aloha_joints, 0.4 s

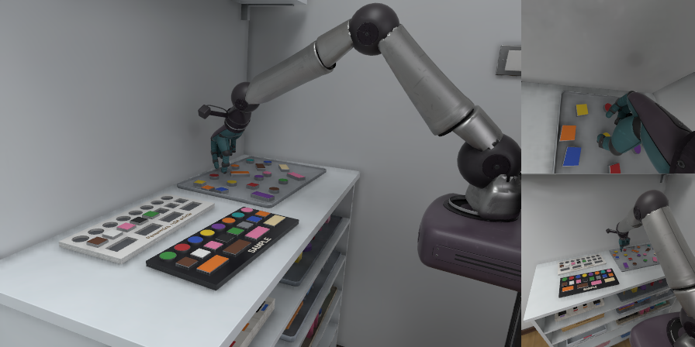R joints -17 46 -19 73 -14 32 47, 721 15 62, 0 0 -100, 87 -49 0, 21, tips 15 21 124, 15 72 125, 7 43 74, -10 40 66, -22 39 60. Torso joints 573. Base. Camera 36 931 362, 50 -83 -27, -85 -53 5
[-0.297, 0.808, -0.330, 1.283, -0.247, 0.552, 0.817, 0.22, 0.015, 0.021, 0.124, 0.015, 0.072, 0.125, 0.007, 0.043, 0.074, -0.010, 0.040, 0.066, -0.022, 0.039, 0.060, 0.573, 0.000, 0.000, 0.000]

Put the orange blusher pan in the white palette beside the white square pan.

[-0.157, 0.895, -0.361, 1.174, -0.229, 0.616, 0.890, 0.22, 0.015, 0.022, 0.124, 0.015, 0.073, 0.125, 0.007, 0.043, 0.074, -0.010, 0.040, 0.065, -0.021, 0.039, 0.060, 0.573, 0.000, 0.000, 0.000]
